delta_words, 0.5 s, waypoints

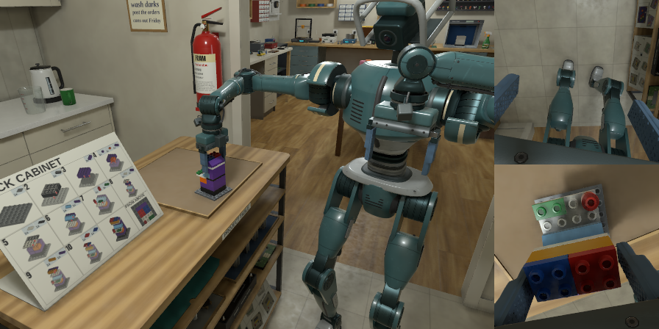R -120 495 1046, 0 100 1, 60 0 80, 78. L 319 311 664, 0 100 0, -77 0 64, 110. Base. Camera 613, -1 43 90, 100 1 0

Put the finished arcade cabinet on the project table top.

R down 15 tipaway 0 L right 0 B501500500
